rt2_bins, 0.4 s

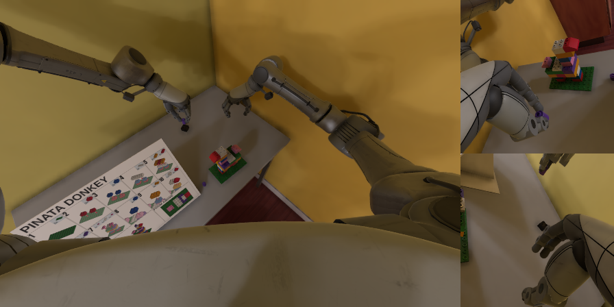R 644 -73 154, 0 0 -100, 8 100 0, 58, tips 13 14 134, 26 88 135, 7 88 135, -10 44 71. L 573 150 215, 1 0 -100, 20 98 0, 2, tips 17 -38 134, 18 -64 135, 7 -48 68, -11 -47 60. Base. Camera 123 -4 713, 49 -4 -87, -7 -100 0

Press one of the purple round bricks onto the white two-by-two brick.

0 128 128 128 128 128 128 113 128 128 128 128 128 128 128 128 128 128 128 128 94 89 140 128 128 72 255 128 128 128 128 128 128 128 128 128 128 128 128 128 128 128
